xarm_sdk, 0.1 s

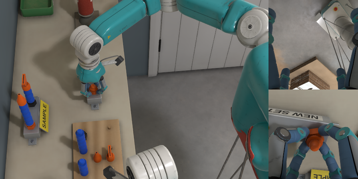R 449 -439 900, 0 -1 -100, 70 71 -1, 24, tips 0 -17 123, 20 0 124, 0 20 124, -15 0 123. L 415 61 1108, 0 0 -100, 0 -100 0, 126, tips 0 73 123, 73 0 123, 0 -73 123, -73 0 123. Base. Camera 517 348 1965, -14 -57 -81, -97 25 0
right.set_servo_cartesian([448.7, -438.6, 900.3, -179.5, 0.3, 135.6])
right.set_gripper_position(162)
right.move_thumb(0.0, -17.1, 123.3)
right.move_index(19.6, 0.0, 124.0)
right.move_middle(0.0, 20.3, 123.6)
right.move_ring(-15.4, 0.0, 122.6)
left.set_servo_cartesian([414.6, 60.7, 1107.8, -180.0, 0.0, 0.0])
left.set_gripper_position(850)
left.move_thumb(0.0, 72.7, 123.1)
left.move_index(72.8, 0.0, 123.1)
left.move_middle(0.0, -72.8, 123.1)
left.move_ring(-72.8, 0.0, 123.1)
base.move(0.0, 0.0, 0.0)

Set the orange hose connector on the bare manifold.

right.set_servo_cartesian([448.1, -436.3, 898.7, -179.6, -0.4, 138.6])
right.set_gripper_position(194)
right.move_thumb(0.0, -20.1, 123.3)
right.move_index(22.6, 0.0, 124.0)
right.move_middle(0.0, 23.3, 123.6)
right.move_ring(-16.6, 0.0, 122.4)
left.set_servo_cartesian([414.8, 60.8, 1107.7, -180.0, 0.0, 0.0])
base.move(-0.1, 0.0, 0.0)
